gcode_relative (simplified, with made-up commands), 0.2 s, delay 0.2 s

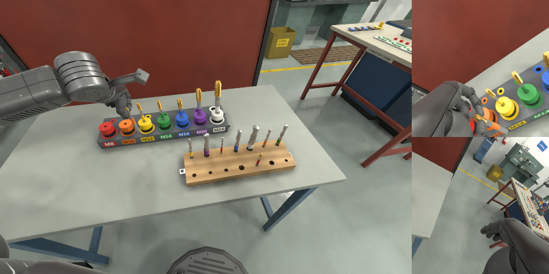R 326 -508 354, 0 0 -100, 100 0 0, 96, tips 15 -12 123, 21 106 124, 4 106 125, -13 107 122, -28 104 102. L 449 334 177, 6 3 -100, -89 -44 -7, 0, tips 18 -35 106, 21 -55 109, 6 -45 63, -11 -43 56, -22 -42 51. Base. Head 11 46. Camera 90 14 528, 65 13 -75, 18 -98 -1

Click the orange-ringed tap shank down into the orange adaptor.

T1 G91 G1 X0.1 Y0.3 Z0.1
T2 G91 G1 X10.8 Y21.0 Z-3.9 A0.2 B0.2 C2.1 S0.0
T2 M100 (thumb) 0.0 -0.9 -1.3
T2 M100 (index) -0.4 1.4 -1.2
